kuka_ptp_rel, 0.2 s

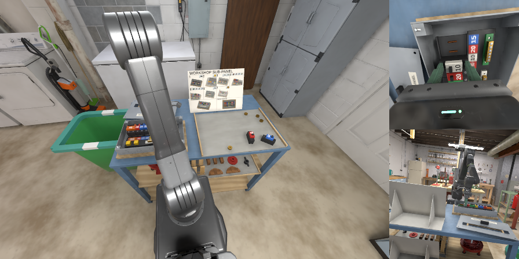R joints -15 36 96 0 49 -72, 511 51 87, 0 0 -100, -100 6 0, 53. Torso joints 457. Camera -90 -14 667, 66 -12 -74, -18 -98 0

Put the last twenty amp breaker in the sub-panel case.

PTP_REL {A1 0.02, A2 -1.90, A3 -0.81, A4 0.00, A5 2.70, A6 -0.02}
